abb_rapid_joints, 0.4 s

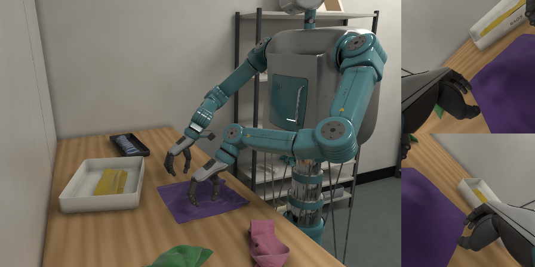R joints 44 30 -67 96 15 -69 64, 505 -131 57, 0 0 -100, 100 0 0, 31, tips 15 24 124, 21 70 125, 4 70 125. L joints 48 28 -72 95 15 -70 68, 503 109 57, 0 0 -100, -100 0 0, 43, tips 14 -18 124, 21 -76 126, 4 -76 125. Torso joints 367. Base. Camera 839 913 532, -36 -89 -29, -92 38 -2
T_ROB_R: MoveAbsJ [44.5,30.2,-67.1,95.8,14.7,-69.3,64.5], vmax, fine, tool0;
T_ROB_R: g_MoveTo 30.8;
T_ROB_R: Set_thumb [15.1,24.1,124.2];
T_ROB_R: Set_index [21.2,69.9,125.5];
T_ROB_R: Set_middle [4.1,69.9,125.3];
T_ROB_L: MoveAbsJ [47.7,27.9,-71.9,94.7,15.1,-70.2,68.2], vmax, fine, tool0;
T_ROB_L: g_MoveTo 42.7;
T_ROB_L: Set_thumb [14.5,-18.2,124.3];
T_ROB_L: Set_index [21.3,-76.0,125.5];
T_ROB_L: Set_middle [3.9,-75.7,125.0];
Set_torso [367.0];
Set_base [0.0,0.0,0.0];

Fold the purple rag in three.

T_ROB_R: MoveAbsJ [43.3,28.9,-68.6,92.0,12.7,-65.8,65.8], vmax, fine, tool0;
T_ROB_R: g_MoveTo 43.5;
T_ROB_R: Set_thumb [15.1,17.1,124.2];
T_ROB_R: Set_index [21.2,75.9,125.5];
T_ROB_R: Set_middle [4.1,75.9,125.3];
T_ROB_L: MoveAbsJ [46.8,25.9,-73.5,89.8,13.2,-66.5,69.5], vmax, fine, tool0;
T_ROB_L: g_MoveTo 43.0;
T_ROB_L: Set_thumb [14.6,-17.9,124.3];
T_ROB_L: Set_index [21.2,-76.0,125.5];
T_ROB_L: Set_middle [3.9,-75.8,125.0];
Set_base [0.0,0.1,0.0];
